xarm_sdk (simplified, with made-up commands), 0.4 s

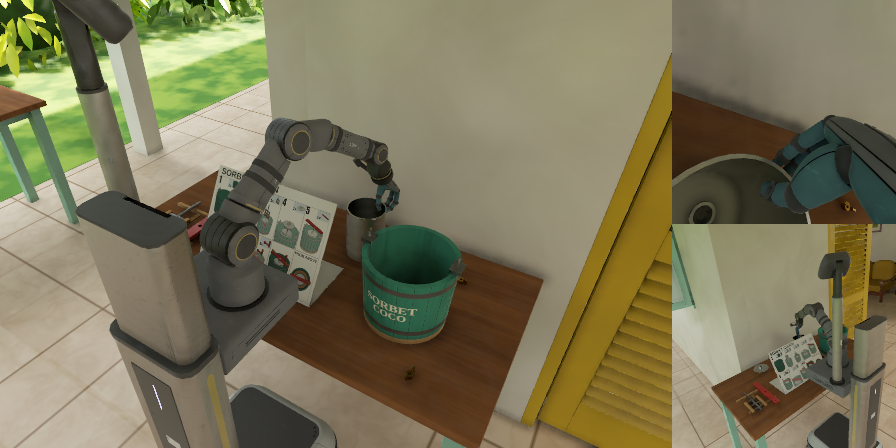R 584 -129 874, -22 13 -97, 83 -50 -26, 11, tips 13 26 104, 18 49 106, 4 50 105. Base. Camera -540 -642 1700, 69 42 -59, 52 -85 1
arm.set_servo_cartesian([584.3, -129.3, 873.6, -164.9, 0.1, 58.9])
arm.set_gripper_position(115)
arm.move_thumb(12.7, 25.8, 104.3)
arm.move_index(17.8, 48.7, 105.7)
arm.move_middle(3.5, 49.9, 105.5)
base.move(0.0, 0.0, 0.0)

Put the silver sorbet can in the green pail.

arm.set_servo_cartesian([584.4, -129.4, 871.7, -165.0, 0.1, 58.9])
arm.set_gripper_position(0)
arm.move_thumb(12.8, 32.2, 104.3)
arm.move_index(17.9, 45.2, 105.3)
arm.move_middle(3.5, 41.7, 105.6)
base.move(-0.1, 0.0, 0.0)
